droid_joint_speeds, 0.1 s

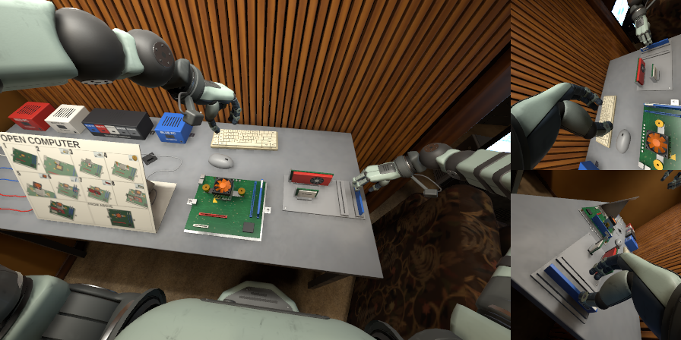R joints 117 42 10 76 -18 -58 -106, 498 -309 80, 0 10 -100, -1 100 10, 34, tips 13 16 104, 20 63 106, 5 63 105, -8 33 55. L joints 170 23 23 118 11 -23 -35, 464 118 342, 4 0 -100, -78 63 -4, 32, tips 13 -17 104, 20 -62 105, 5 -62 105, -8 -34 55. Torso joints 727. Base. Head 7 54. Camera 127 7 650, 58 7 -81, 12 -99 0

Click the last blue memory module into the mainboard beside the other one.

[-0.06, 0.04, 0.03, -0.09, -0.02, -0.07, 0.00, 0.58, 0.000, 0.000, 0.000, 0.000, 0.000, 0.000, 0.000, 0.000, 0.000, 0.000, 0.000, 0.000, 0.00, 0.00, 0.00, 0.00, 0.00, 0.00, 0.00, 0.60, 0.000, 0.000, 0.000, 0.000, 0.000, 0.000, 0.000, 0.000, 0.000, 0.000, 0.000, 0.000, 0.000, 0.000, 0.000, 0.00, 0.00, 0.00]
